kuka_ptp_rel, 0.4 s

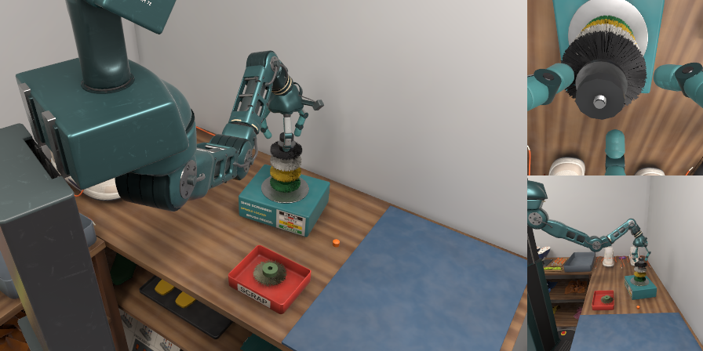R joints -35 55 67 -22 -88 -150, 592 311 1048, 0 0 -100, -100 1 0, 73, tips 0 -46 152, 38 22 152, -38 22 152. Torso joints 704. Base. Camera -193 -639 1839, 48 64 -60, 80 -60 0

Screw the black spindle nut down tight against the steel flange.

PTP_REL {A1 0.67, A2 -1.51, A3 3.23, A4 4.93, A5 0.84, A6 -7.68}
GRIP(72.9)
